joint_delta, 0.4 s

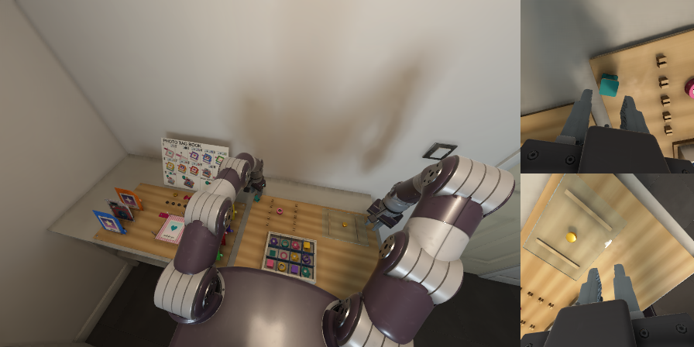R joints 25 49 -8 108 0 31 14, 443 -367 1025, 1 0 -100, -64 -77 0, 20. L joints -3 63 25 48 0 44 -24, 578 161 911, 0 0 -100, -45 -89 0, 39. Torso joints 837. Base. Camera 22 16 1712, 65 14 -74, 21 -98 0

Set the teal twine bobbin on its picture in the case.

R500501500499500501501500 L499510498493498497503500 B500500500
